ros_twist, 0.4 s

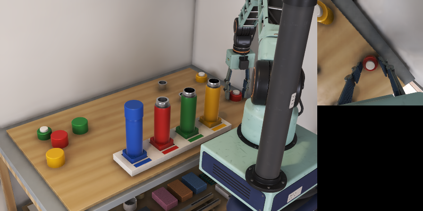R 474 -392 39, 0 0 -100, -45 -89 0, 59. Base. Camera -491 762 864, 67 -53 -52, -61 -79 1

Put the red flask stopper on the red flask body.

twist: {linear: {x: 0.000, y: 0.000, z: 0.000}, angular: {x: 0.00, y: 0.00, z: 0.00}}
gripper: {position: 0.038}
cmd_vel: {linear: {x: 0.000, y: 0.000}, angular: {z: 0.000}}
